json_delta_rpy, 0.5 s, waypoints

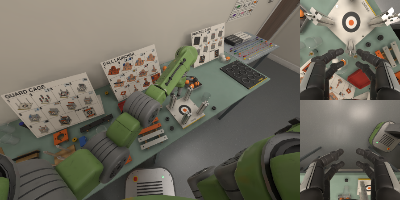R 228 -614 190, 0 0 -100, -47 88 0, 29, tips 19 -23 146, 18 23 147, -18 23 147, -18 -23 147. L 546 -191 184, 2 0 -100, -94 33 -2, 30, tips 18 23 146, 18 -23 146, -18 -23 146, -18 23 146. Base. Camera 105 -8 732, 58 -4 -81, -6 -100 0

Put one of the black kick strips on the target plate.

{"right": {"position": {"x": 0.4, "y": -0.4, "z": -0.3}, "thumb": {"thumb_x": -0.7, "thumb_y": -0.6, "thumb_z": 0.6}, "middle": {"middle_x": 0.0, "middle_y": 0.4, "middle_z": -0.4}, "ring": {"ring_x": 0.0, "ring_y": 0.0, "ring_z": 0.6}}, "left": {"position": {"x": -3.1, "y": 37.1, "z": 34.3}, "rotation": {"roll": 0.2, "pitch": 0.5, "yaw": 2.2}, "grip": 0.23, "thumb": {"thumb_x": 0.2, "thumb_y": 0.3, "thumb_z": 0.1}, "index": {"index_x": 0.0, "index_y": -0.1, "index_z": -0.1}, "ring": {"ring_x": 0.0, "ring_y": 0.0, "ring_z": -0.1}}, "base": {"forward": 0.0, "left": -0.1, "turn_left": 0.0}}
